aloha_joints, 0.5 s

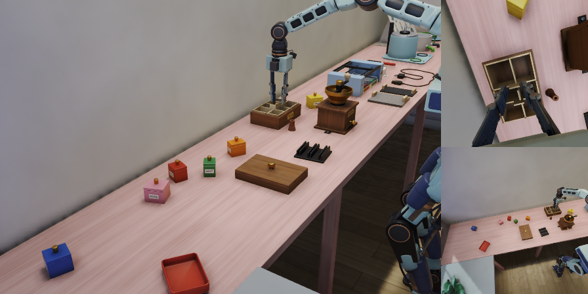R joints 6 67 23 54 -25 62 -71, 690 50 868, 0 -1 -100, -100 5 0, 38. Torso joints 400. Base. Camera -99 1704 1504, 50 -75 -43, -84 -54 -3
[0.099, 1.176, 0.403, 0.951, -0.430, 1.085, -1.243, 0.27, 0.400, 0.000, 0.000, 0.000]

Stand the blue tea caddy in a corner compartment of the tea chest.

[0.019, 1.086, 0.440, 1.043, -0.353, 1.054, -1.070, 0.22, 0.400, 0.000, 0.000, 0.000]
